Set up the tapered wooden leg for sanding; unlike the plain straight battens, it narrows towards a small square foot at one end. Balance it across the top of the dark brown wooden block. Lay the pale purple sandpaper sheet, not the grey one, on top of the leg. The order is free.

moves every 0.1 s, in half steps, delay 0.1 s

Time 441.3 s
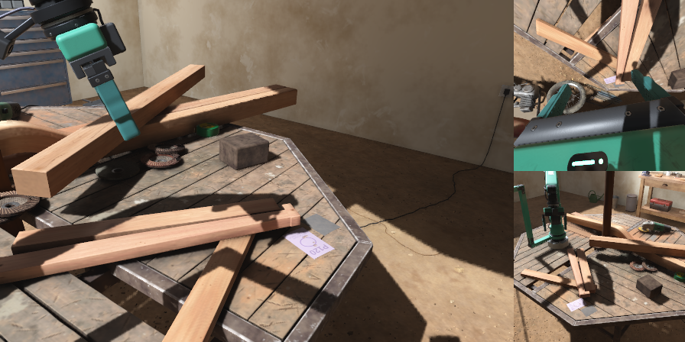C525 R456544376535593509457508590110

hold
R499504502497494500500
R495508504496484499494
R487520508487464498500
R479532512480440498489
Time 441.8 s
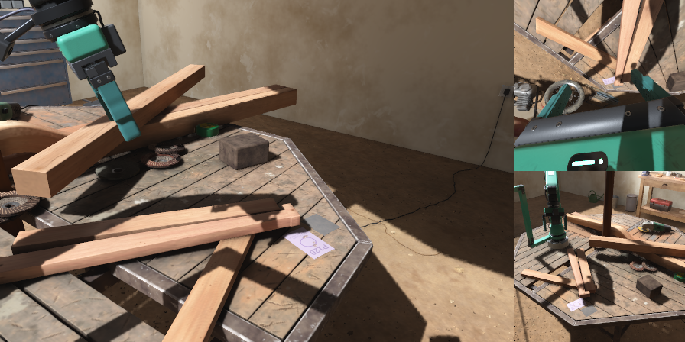C525 R455544376535593509452509587104

R471546516472416497500
R466556520465398497495
R462562522464388496500
R461562523464384496495
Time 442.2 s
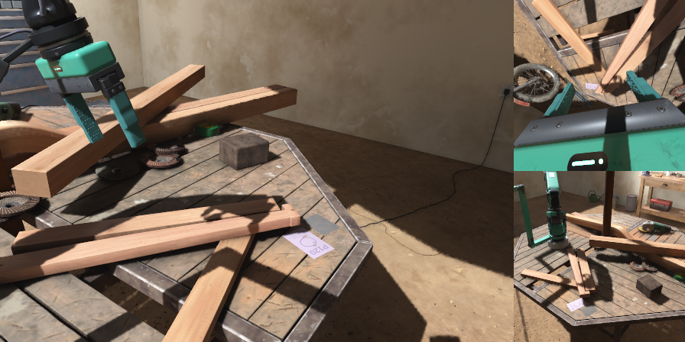C525 R451552379531594510418522553094

R461562523466384495500
R462562525466382495494
R462562525467382494500
R462562525469382495495
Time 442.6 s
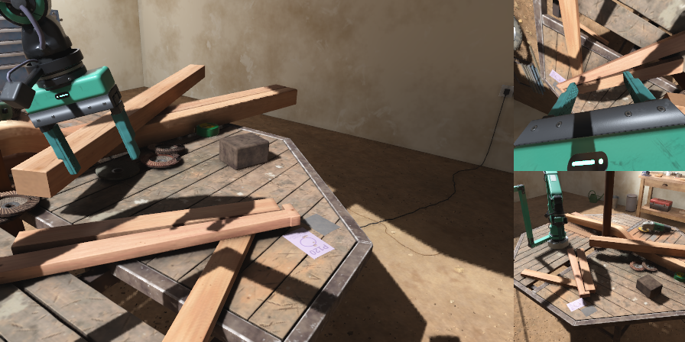C525 R445562383527596510405528486083

R461564523469382495500
R459566522471380496494
R456570523472380497500
R454576523474380498495
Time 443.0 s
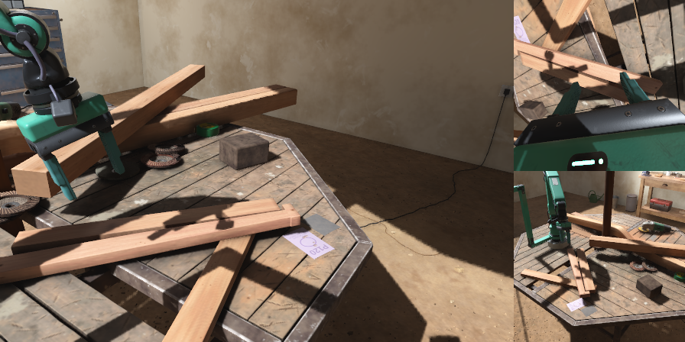C525 R438573386522597510437522425072

R449584522476384500500
R449592520476390502496
R449592515481406506500
R453584513485424507500
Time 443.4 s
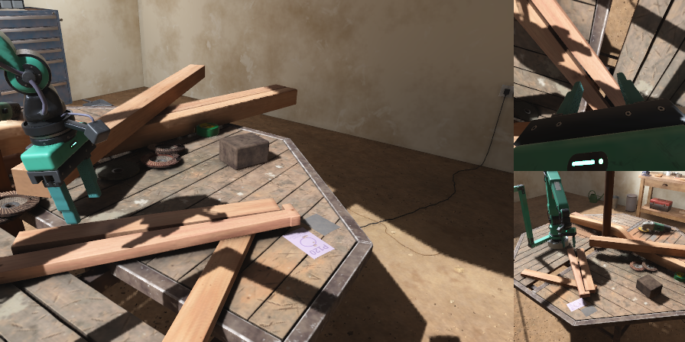C525 R430587390515598509497509400063

R463568510488446506500
R474548506492466504500
R485528504496482502500
R492512501499492502500
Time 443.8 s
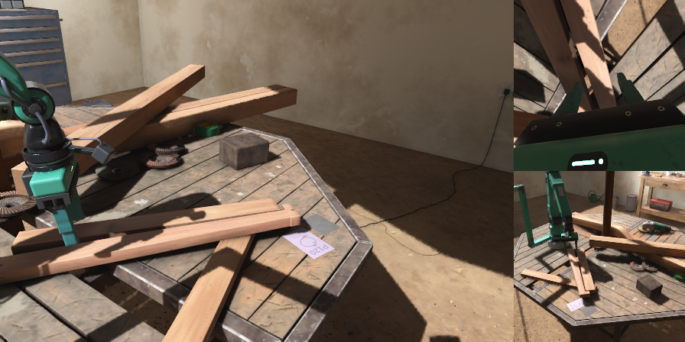C525 R425598391510599506527503404063

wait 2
R500500500500500500500
hold
R502502501
R502508501
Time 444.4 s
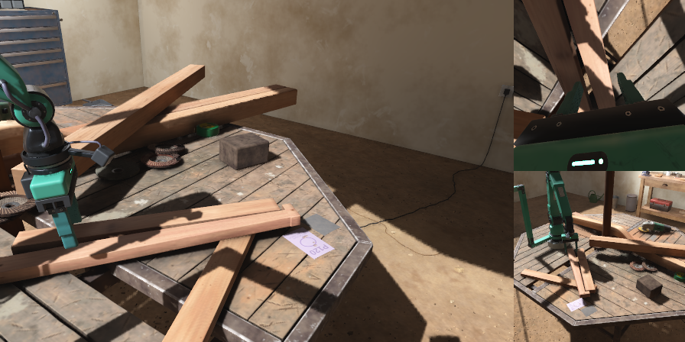C525 R424599391509599506529503404063

R502518501
R500534500
R499548502
R499554502
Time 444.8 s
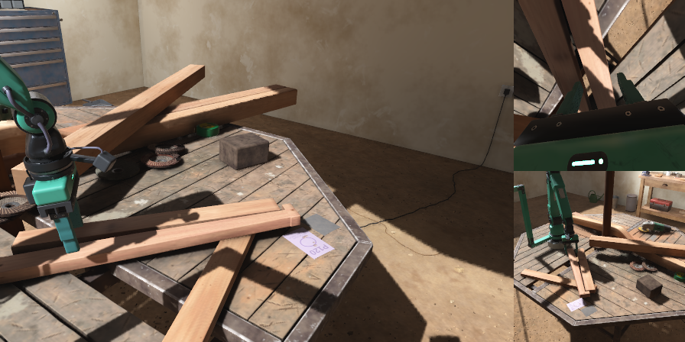C525 R424603391509599506529503404063

R503552502501500498500
R518544506506500492500
R536534509509500484500
R558520515516502475500
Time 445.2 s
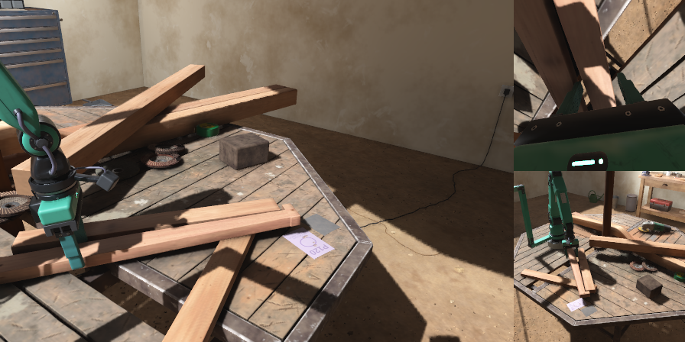C525 R426611392511599507529504404063

R575508520519502467500
R585498522523504462500
R588494522523504458500
R589494520523504458500
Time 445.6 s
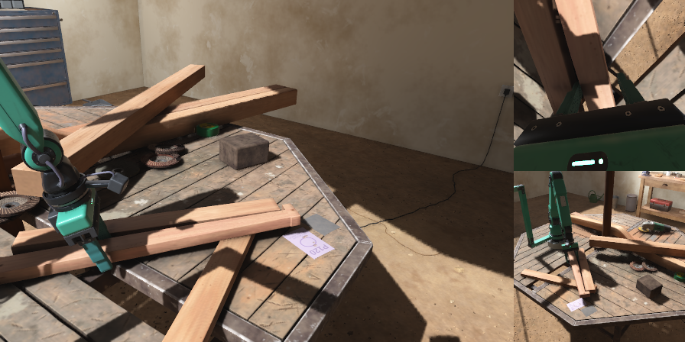C525 R438613395529594517529508405063

R586494518522504456500
R577494516521504461500
R565494513519504464500
R549496508514504473500
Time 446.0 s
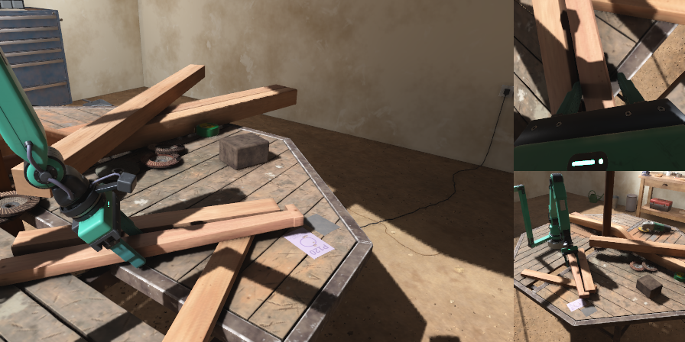C525 R451612398551582527530513405064

R533498506510504483500
R518500503504502491460
R510500500502500494460
R503500500501500498460
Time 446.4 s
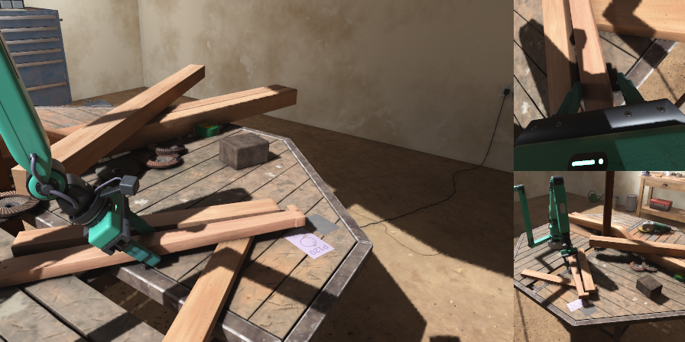C525 R457611399559575530529515406058

R501500498500500500460
R500500500500500500490
R501500498500500500490
R500500500500500500490
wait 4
R503492500
R504480501
R508456503
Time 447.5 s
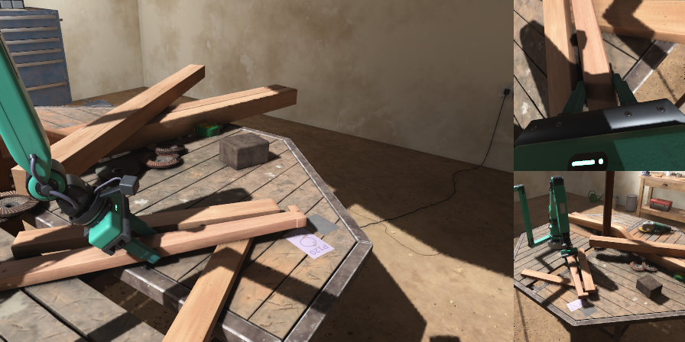C525 R457611399560574530530515406050

R514432505
R527410510501500496490
R542396513502500494490
R555394516503502492490
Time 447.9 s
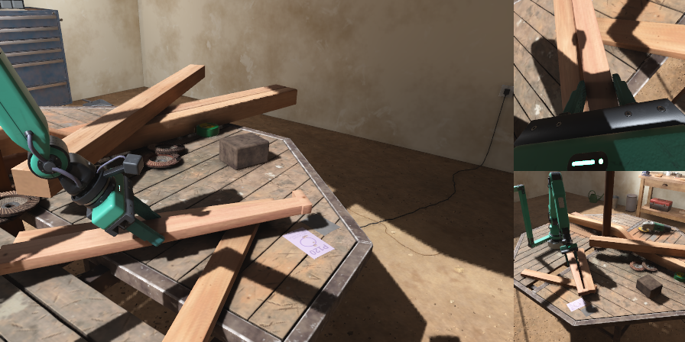C525 R460600400560574530529515406048

R563402519501502491500
R554424514501502491500
R541446512
R521470505
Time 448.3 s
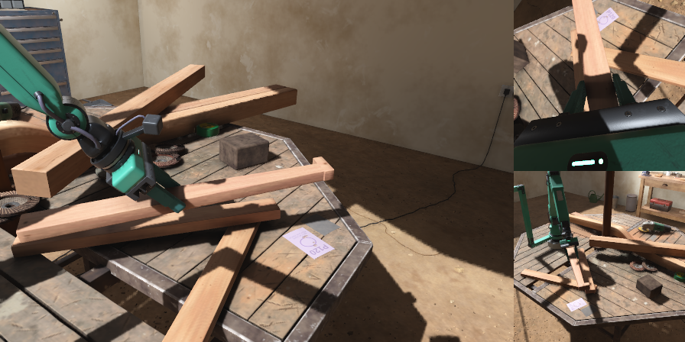C525 R469585403563572530529514405048

R510484503
R503494500501500498500
hold
hold
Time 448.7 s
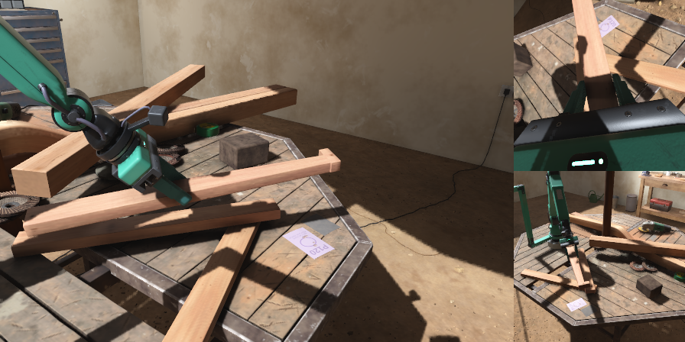C525 R471583403563571530529514405048

hold
R501500513500496500500
R503500530498492499500
R507502562498486499500
R511502590497480500500
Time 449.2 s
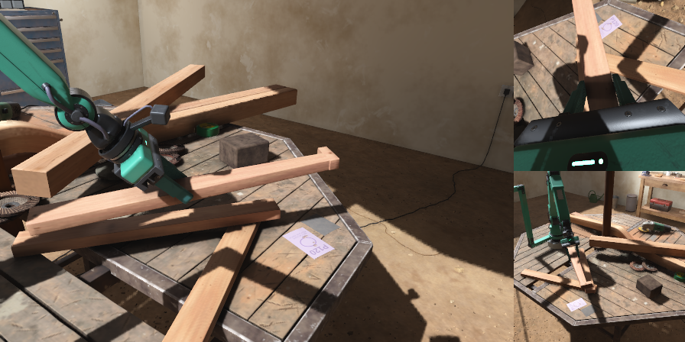C525 R471583406563571531532514406048

R514504617497476500500
R516504631496474499500
R518506639496472499500
R518506642496474499500
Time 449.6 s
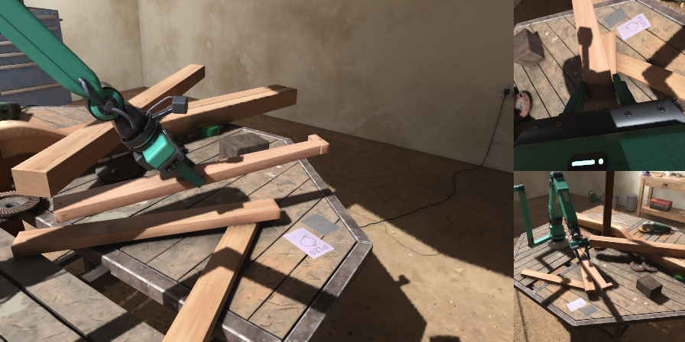C525 R474584424558573538544512411048

R517506643496474499500
R517504643496476499500
R517504643496476499500
R518504642496478499500
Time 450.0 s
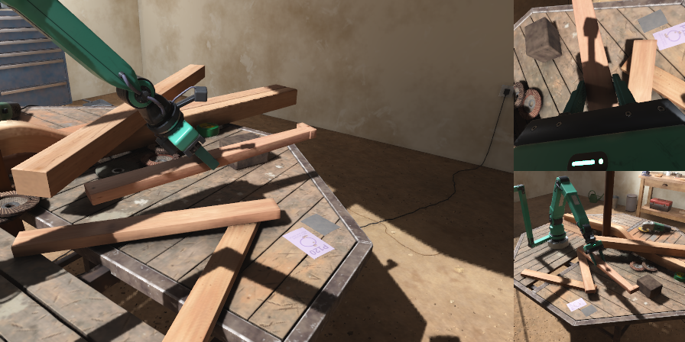C525 R478585448551574543556509418048

R518504642496480499500
R518504642496480499500
R518504642497480498500
R518504639497482498500
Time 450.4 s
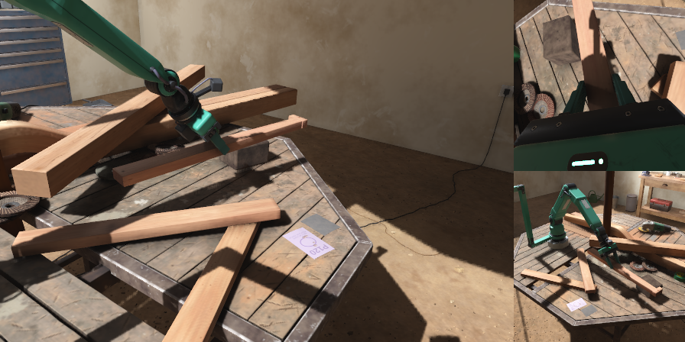C525 R481587471545577546566506425048

R518504635497482498500
R518504632497484498500
R517506619497486498500
R518506605498490499500
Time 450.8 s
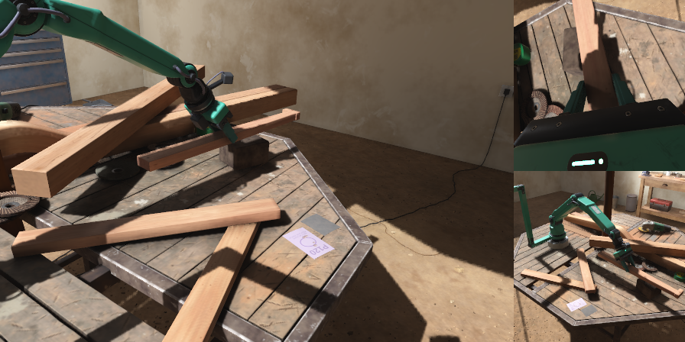C525 R485588493541578548573504432048

R520508591498492499500
R522514575
R527522562501496498500
R526528546
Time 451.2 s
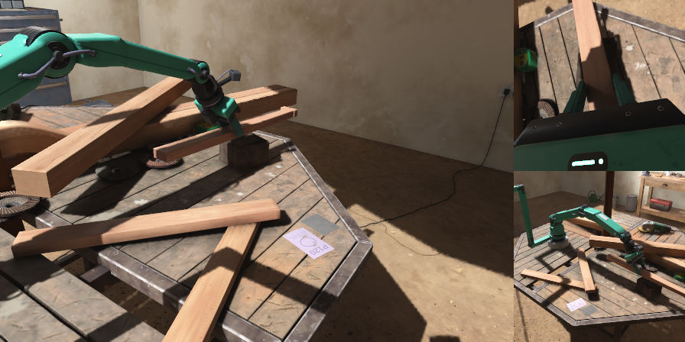C525 R488590508538579548576503435048

R519530531
R511526518
R506518509501500498500
R504510505
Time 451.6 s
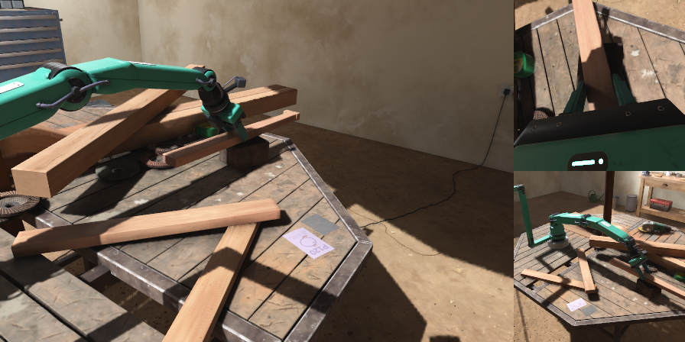C525 R491595513538578549577503436048

hold
hold
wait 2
R500500500500500500517
hold
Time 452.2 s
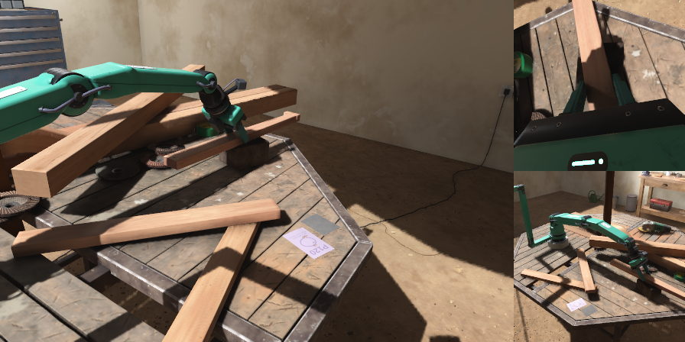C525 R492597513538578549577503436048

hold
hold
hold
hold
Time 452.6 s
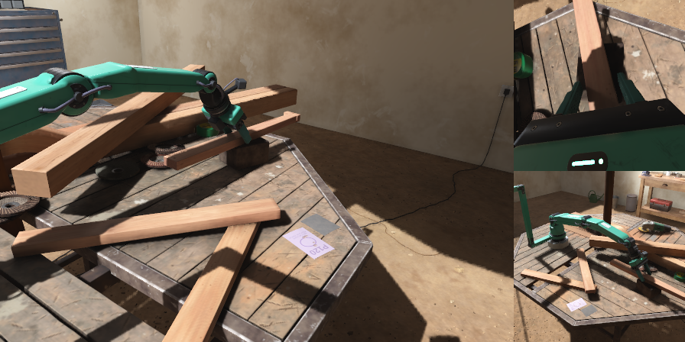C525 R492596513538578549577503436065

hold
R500492497
R496480495
R491456489
R489436477500500500497
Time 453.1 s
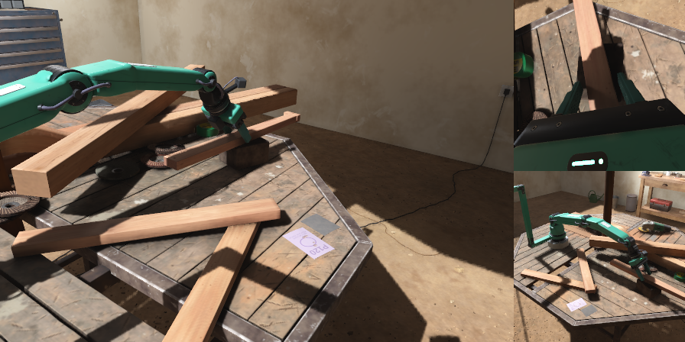C525 R492595513538578549577503436065

R499428454499504502500
R513434428496508502500
R536458400496512502497
R551482382495514504494
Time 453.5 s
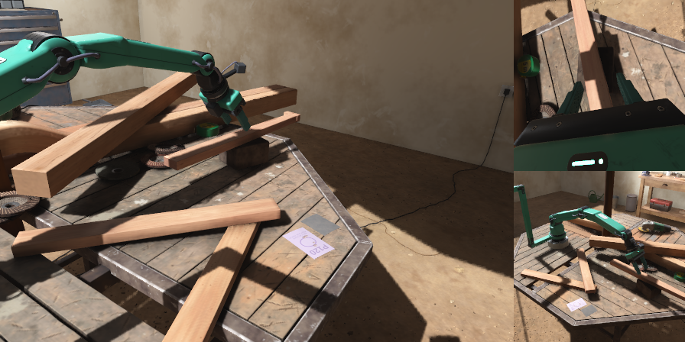C525 R492584505539579547575503434059

R561500371495518504500
R565506369494518505496
R566508368494520505500
R566508368494520505497
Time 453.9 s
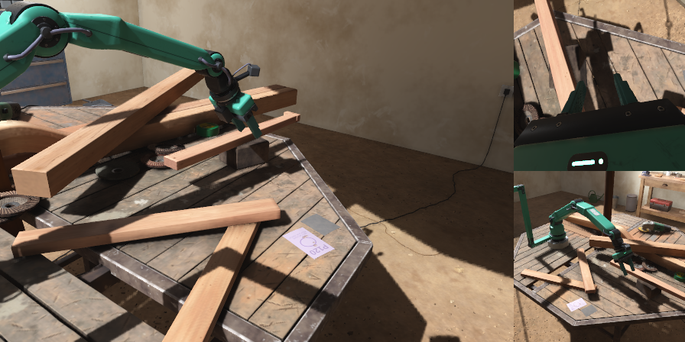C525 R501583484542581541568502427052

R568508366495520504500
R569508367495520504496
R569508367495520504500
R566510368494522505497
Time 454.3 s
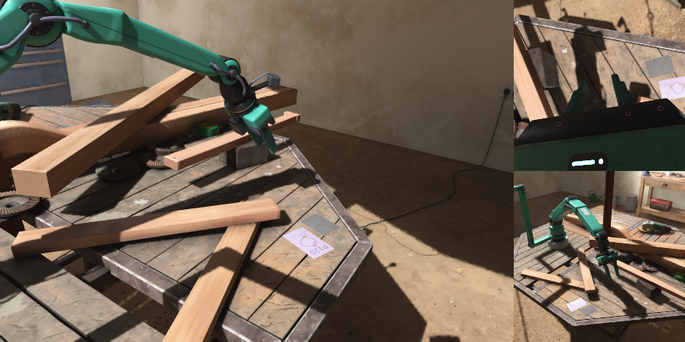C525 R512584462545583533559501419045

R564516371495522506500
R563524375496520505497
R557538384496518505500
R553548393496518505500
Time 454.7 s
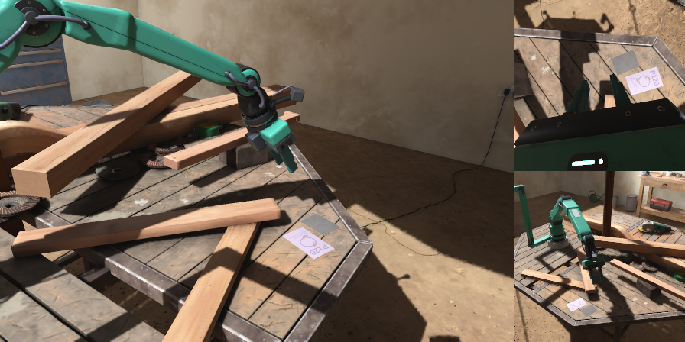C525 R522587441546585526549500413039

R548556404496516505500
R543560413498516503496
R539562422498514503500
R533558430499512502500
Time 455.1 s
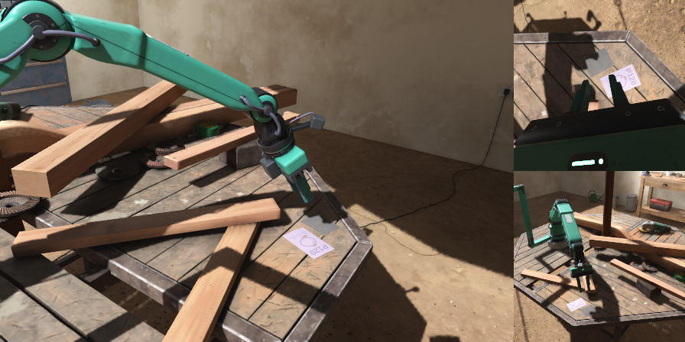C525 R529596426545587520541500409035

R527548446499510502500
R518532461
R510518480
hold
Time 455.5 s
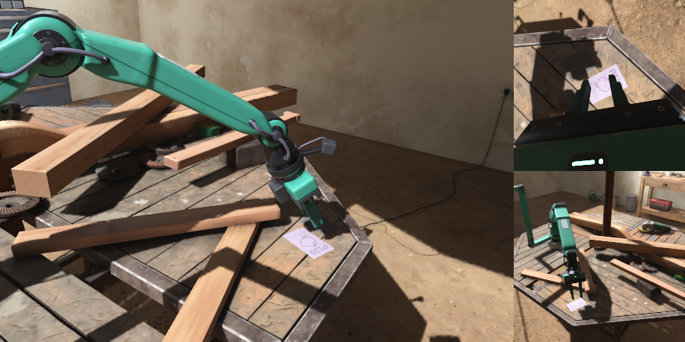C525 R533604417545587517536500407035

R502502497
hold
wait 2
R500508500
R500518500
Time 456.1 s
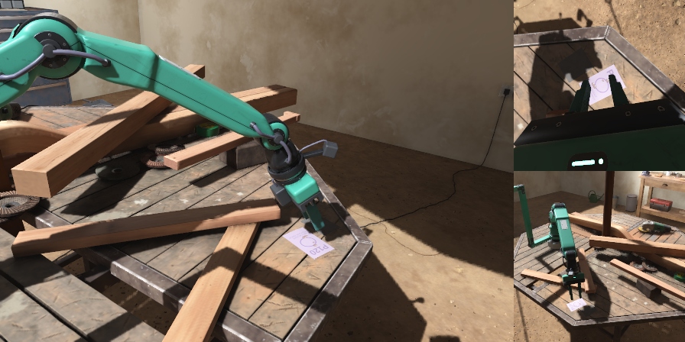C525 R533604416546587517536500407035

R499536502
R499550502
R499554502
R499548502
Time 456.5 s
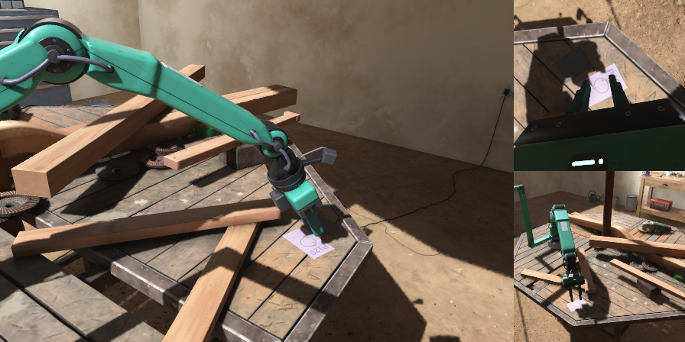C525 R533609416546587517536500407035

R500534500
R500520500
hold
R500504500500500500490
